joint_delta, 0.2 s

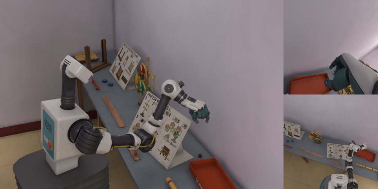R joints 68 -4 93 -53 -107 24, 571 -338 1099, 17 -30 -94, 47 -81 34, 20, tips 15 23 125, 16 72 126, 6 43 74, -10 40 66, -22 39 60. Torso joints 227. Base. Camera -411 -1207 1917, 52 72 -47, 81 -58 1

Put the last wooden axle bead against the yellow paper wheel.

R496520493582505407501t500500500i500500500m500500500r500501500l500500500 B500500500
